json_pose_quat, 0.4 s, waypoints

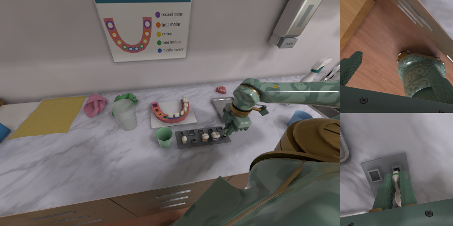R 264 -457 59, 1 0 -100, -87 50 -1, 13. L 406 336 56, 0 0 -100, 0 -100 0, 110. Base. Head -38 45. Camera 159 -50 506, 56 -43 -71, -61 -79 0
{"right": {"position": [0.264, -0.457, 0.059], "rotation": [0.002, -0.501, 0.866, -0.004], "gripper": 0.013}, "left": {"position": [0.406, 0.336, 0.056], "rotation": [0.000, 1.000, 0.001, 0.000], "gripper": 0.110}, "base": [0.000, 0.000, 0.000], "head": [-0.662, 0.787]}

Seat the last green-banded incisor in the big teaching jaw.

{"right": {"position": [0.283, -0.445, 0.119], "rotation": [0.003, -0.482, 0.876, -0.005], "gripper": 0.008}, "head": [-0.660, 0.788]}
